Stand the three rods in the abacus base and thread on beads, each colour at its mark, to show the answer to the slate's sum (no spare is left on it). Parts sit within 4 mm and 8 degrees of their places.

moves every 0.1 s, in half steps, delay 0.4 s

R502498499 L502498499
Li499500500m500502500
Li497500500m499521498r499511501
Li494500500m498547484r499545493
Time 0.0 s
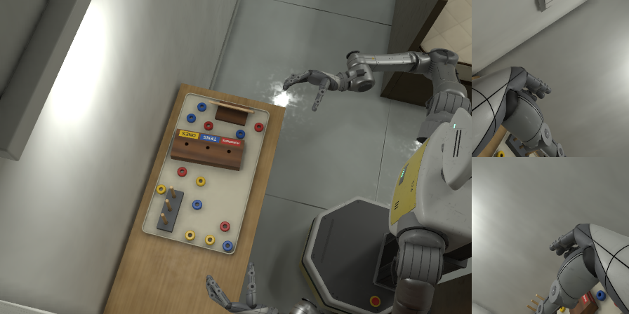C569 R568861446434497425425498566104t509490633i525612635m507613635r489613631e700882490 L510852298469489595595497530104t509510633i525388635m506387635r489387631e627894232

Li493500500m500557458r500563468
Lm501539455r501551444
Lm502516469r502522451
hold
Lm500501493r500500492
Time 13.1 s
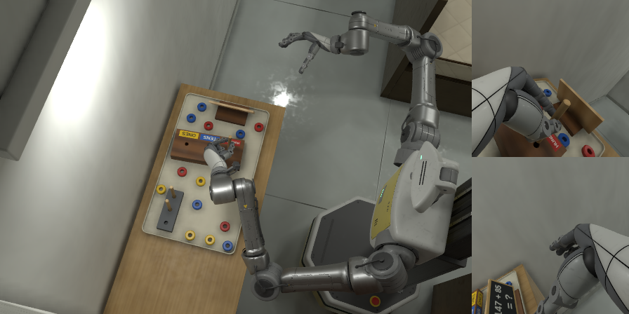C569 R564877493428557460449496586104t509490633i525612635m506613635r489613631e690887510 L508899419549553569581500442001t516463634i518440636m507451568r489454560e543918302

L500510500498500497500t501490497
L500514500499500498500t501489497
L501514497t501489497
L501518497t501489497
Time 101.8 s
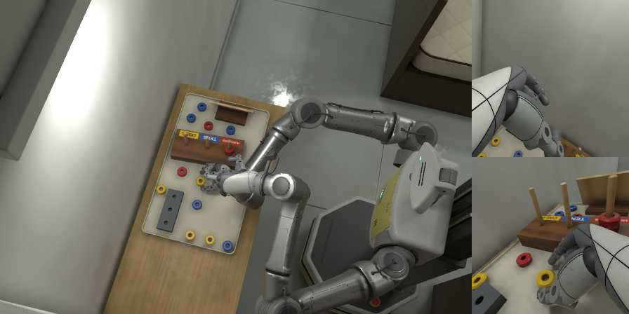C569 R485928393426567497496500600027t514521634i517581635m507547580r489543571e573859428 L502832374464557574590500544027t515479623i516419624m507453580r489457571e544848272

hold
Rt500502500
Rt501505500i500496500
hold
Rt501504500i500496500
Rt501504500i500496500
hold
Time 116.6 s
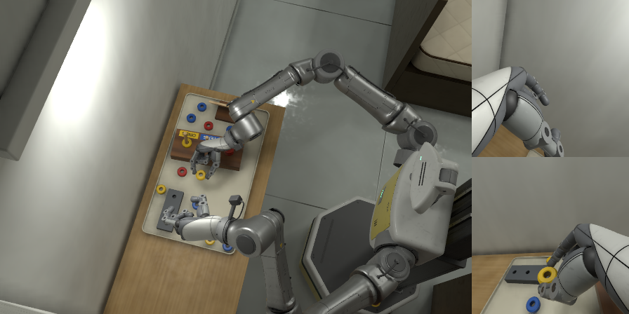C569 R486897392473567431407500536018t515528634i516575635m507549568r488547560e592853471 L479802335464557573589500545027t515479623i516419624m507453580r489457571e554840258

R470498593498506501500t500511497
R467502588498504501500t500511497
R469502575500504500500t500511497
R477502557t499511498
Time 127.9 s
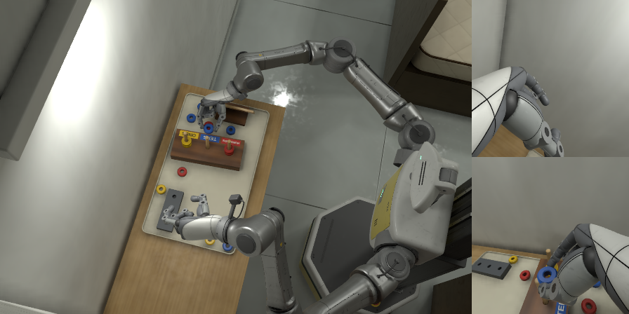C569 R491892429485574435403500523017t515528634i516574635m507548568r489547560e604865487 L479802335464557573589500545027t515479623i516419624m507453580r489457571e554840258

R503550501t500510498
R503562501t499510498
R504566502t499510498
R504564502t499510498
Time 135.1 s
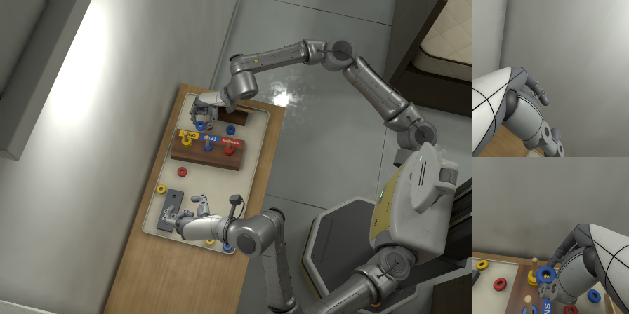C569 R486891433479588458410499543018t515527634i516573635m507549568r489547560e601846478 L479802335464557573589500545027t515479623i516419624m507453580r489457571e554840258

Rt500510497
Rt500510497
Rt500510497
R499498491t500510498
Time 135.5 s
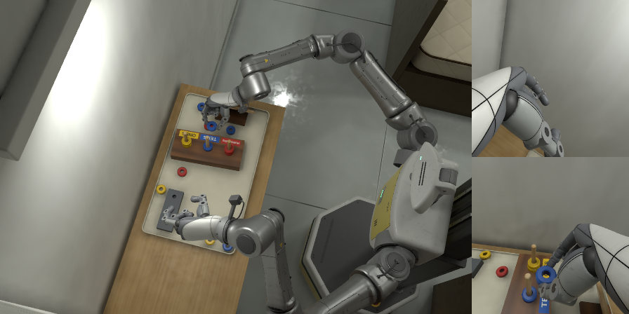C569 R494892433479588458410500543018t515527634i516573635m507549568r489547560e606844482 L479802335464557573589500545027t515479623i516419624m507453580r489457571e554840258

R491500475t500510498
R485502465t500510498
R484506463t500511498
R490510474t500511498
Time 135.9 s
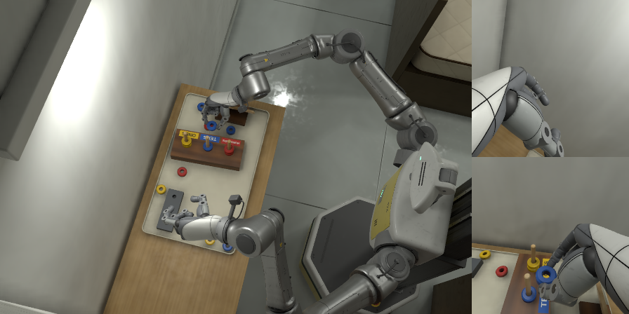C569 R494892433480588458410500543018t515527634i516573635m507549568r489547560e606844483 L479803335464557573589500545027t515479623i516419624m507453580r489457571e554840258

R497518490t500511498
R502524499t500510498
R503526501t500510498
R503526501498500501500t499511498
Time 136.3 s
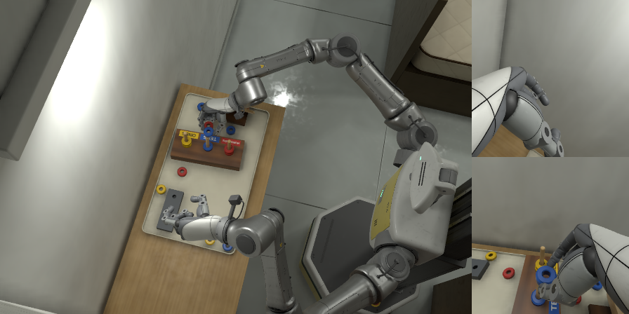C569 R491893426480588458410500543018t515527634i516573635m507549568r489547560e601844478 L479803335464557573589500545027t515479623i516419624m507453580r489457571e554840258

R503526501495500503500t499511498
R504530502t499511497
R504534502500500500500t499511497
R502540499503500498500t499510497
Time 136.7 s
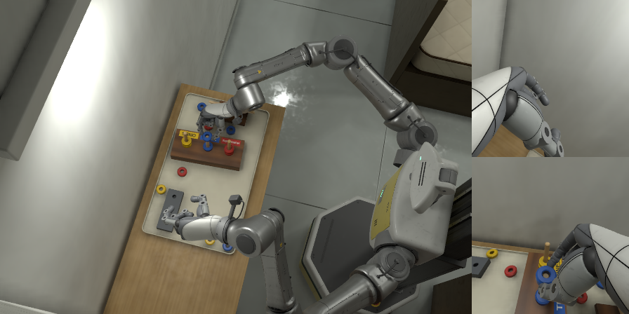C569 R490898425480588458410500543018t515527634i516573635m507549568r489547560e600846478 L479802335464557573589500545027t515479623i516419624m507453580r489457571e554840258

R502544499507500496500t499510498
R502542499508500498500t499510498e482508485
R503534498506500499500t499510498
R504520500503500498500t499511498
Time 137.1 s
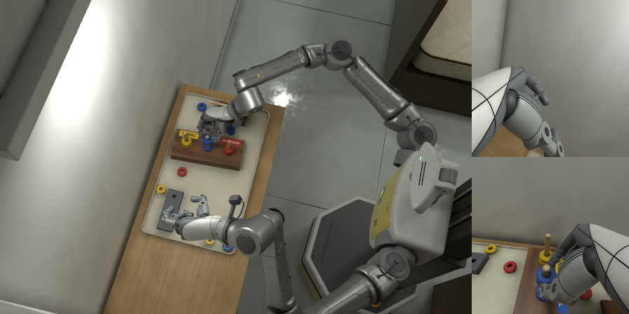C569 R490905425479587456410500543017t515528634i516573635m507549568r489547560e600849479 L479802335464557573589500545027t515479623i516419624m507453580r489457571e554840258

Rt499511498
R503500501t499511498
Rt499511497
Rt499511497
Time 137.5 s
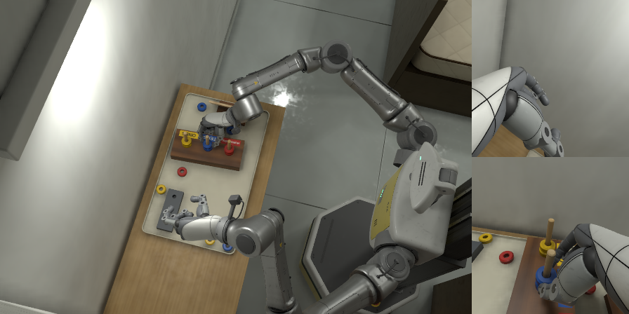C569 R490914425481590460410500543018t515527634i516573635m507549568r489547560e597851477 L479803335464557573589499545027t515479623i516419624m507453580r489457571e554840258

Rt499510497
Rt499510498
Rt499510498
R501500502t499511498
Rt499511498
Rt499511498
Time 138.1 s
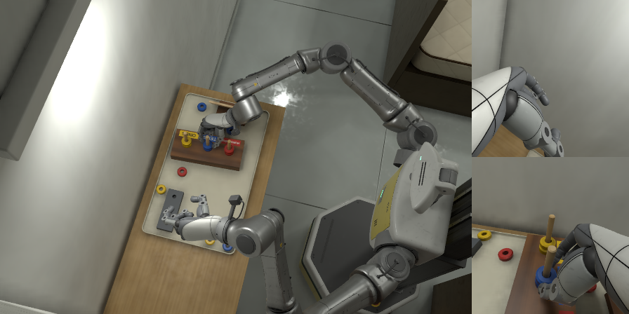C569 R490915425482590461410500543018t515527634i516573635m507549568r489547560e597851477 L479803335464557573589500545027t515479623i516419624m507453580r489457571e554840258

Rt499511497
Rt499511497
Rt499511497 Lt499502503i499496504
Rt499511498 Lt498510509i499486510
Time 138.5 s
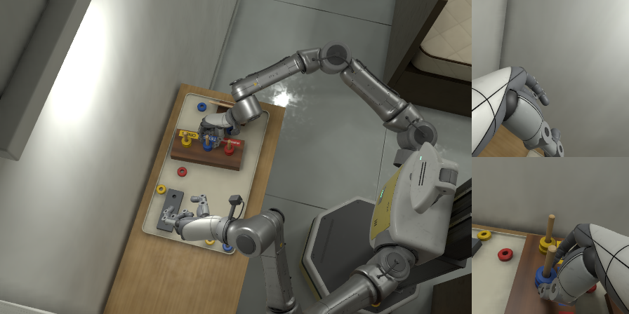C569 R490915425482590461410500543018t515527634i516573635m507549568r489547560e597851476 L479802335464557573589500545027t515479623i516419624m507453580r489457571e554840258

Rt499511498 Lt495522511i499476510
Rt499511498 Lt495524507i501477505
Rt499511498 Lt497519501i502488501
Rt499511497 Li501494499
Rt499511497
Rt499511497
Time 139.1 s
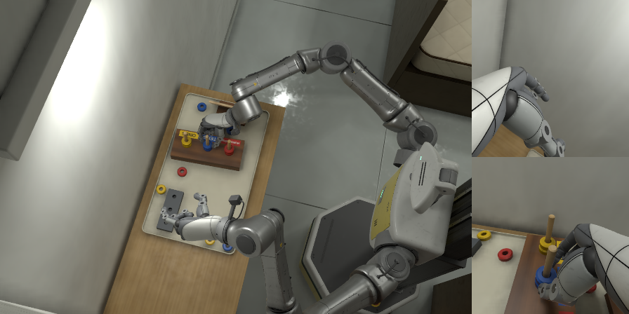C569 R490915425482590461410500543018t515527634i516573635m507549568r489547560e597851476 L479803335464557573589500545054t511496634i515397635m507453580r489457571e554840258

Rt499511498 Lt500501500
Rt499506499i501494499 L509496508498502501500t501496500i500508501
R503498501500496500500t500501500i500499500 L520496528496506500500t501492501i500512502
R503498501500494500500t500499500i500501500 L535494549493510500500t502489501i500512501
R503500501500494500500 L550492571489514501500i500511500
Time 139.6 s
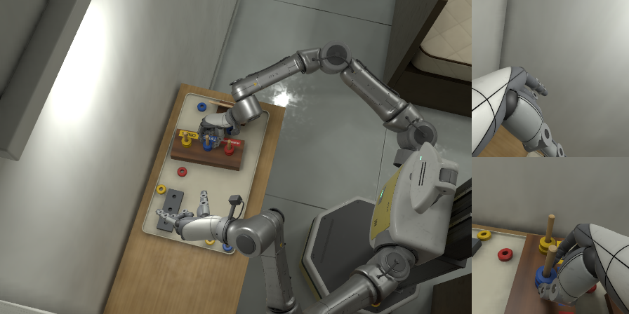C569 R490915425482590461410500543018t515527634i516573635m507549568r489547560e597851476 L479803335464557573589500545073t509510633i516388634m507453580r489457571e554840258

R503498501500494500500t500499500i500501500 L559492584488516502500i500510500
R501498502500492500500t500499500i500501500 L564492588487516501500t501497499i500510500
R505492509t499496500i500505500 L562498589484518500500t501494500i500510500e488476551
R512478521t499495500i500505500m500499505r500498505 L557508592485520502500t502491500i500510500e489480550
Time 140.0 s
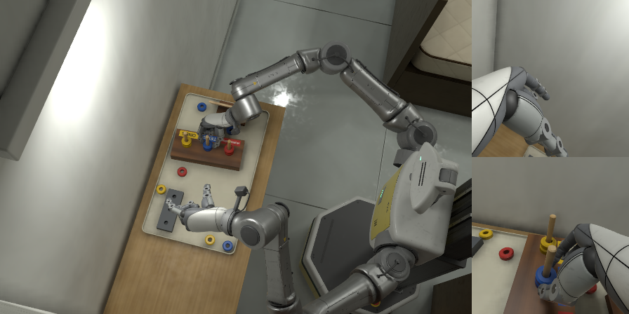C569 R490915425483590460408501540020t515526634i516574636m507549568r489547560e597852477 L484802342467560573592501540056t510499636i516401636m507453580r489457571e553838261

R522460534499500503500t500497500i500504500m500498508r500497507 L550526587485520502500t502491500i500505500
R532448548496502505500m500498508r500497507 L538548582484520500500t502491500i500503500
R541440560493506504500m500500506r500499506 L525566576487520501500t502491500
R546436564490508506500t500499500m500500504 L514580568487520501500t500502500i500503500
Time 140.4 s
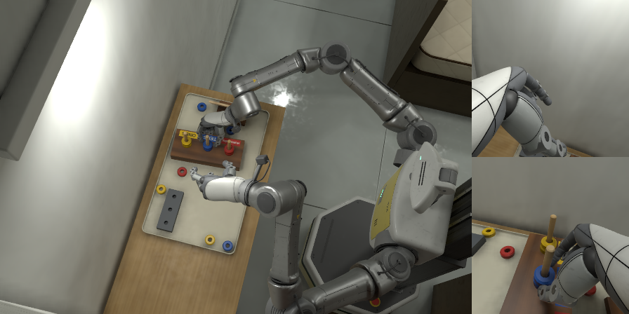C569 R490914426485590460407501536024t514523634i516578636m507549568r489547560e597854478 L497802362476568570596506527044t511494634i516415636m507453580r489457571e551834270

R547434563488510507500 L507586561487518501500t499499499i500507499m500500498r500500498
R550434563488512507500m500500502r500500501 L506586559487518501500i499500500m500500501r500500501
R551436565488512507500e570486538 L508586558487518501500t501496500i500498500m500500501r500500501e479532528
R552440567486510508500e574492536 L509586560487518501500t500499500i500498500r500500501e481532532
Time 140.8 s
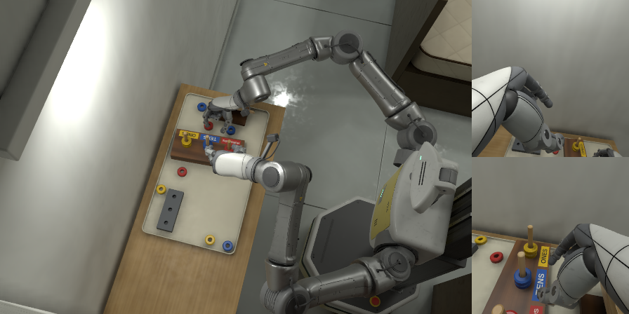C569 R497903438481588457408499539026t514521634i516581636m507547578r489543570e607850486 L504815379485575564599509512030t513483634i516419636m507453580r489457571e547834279

R556450569486510508500 L509586560487518501500t500497500i500499500e481532536
R560464576486510508500 L504588560487518501500e480538541
R561476578486512508500 L504586560487516501500e481540543
R562488580486512508500 L506590559487516501500e483540547
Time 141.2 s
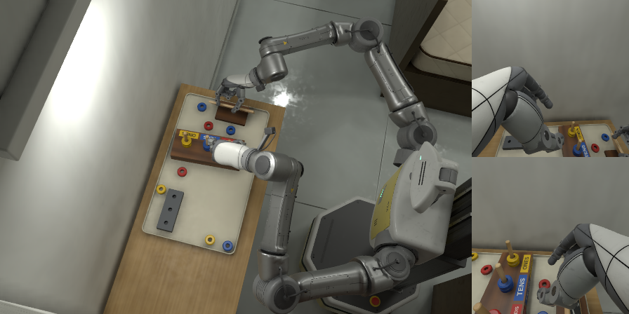C569 R507889452471582451412498547027t514521634i516581636m507547580r489544571e623846496 L505834392493582557599510498029t513482634i516420635m507453580r489457572e542842285

R563498582488510507500 L508586558488518502500e486538547
R563500582488510507500 L508586558487518501500
R562502580488510507500 L508586558487516501500
R563502582489510509500 L506588559487516501500
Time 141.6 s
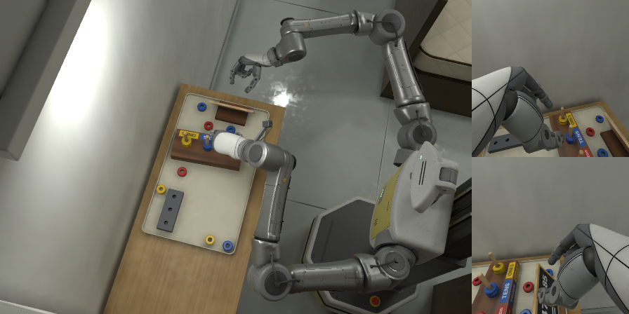C569 R519882469462575446417497555027t514521634i516581636m507547580r489544571e642847504 L506854406499587548598510484028t514480634i516420635m507453580r489457572e538849293

R561502578487510510500 L506586559488518502500
R562502575486510508500 L508586558488518502500e498538557
R555502568490510506500 L508588558488516502500e502532559
R542500554491508505500 L506586559487516501500
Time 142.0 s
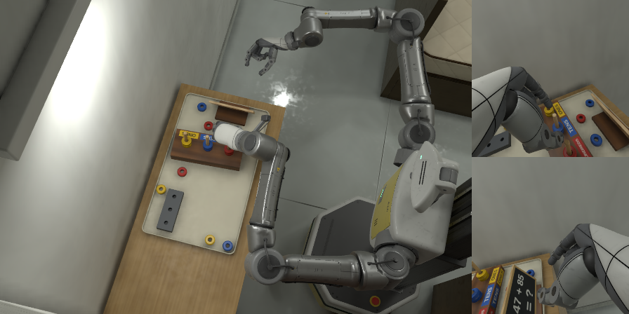C569 R532882487453567443422498562027t514521634i516581636m507547580r489544571e661851508 L508874419505592538595508470027t514480634i516420635m507453580r489457572e535857304

R527500535493506504500 L506584559487518501500
R513498515 L507582556489516501500
L506572547492514502500
L504554535494510501500
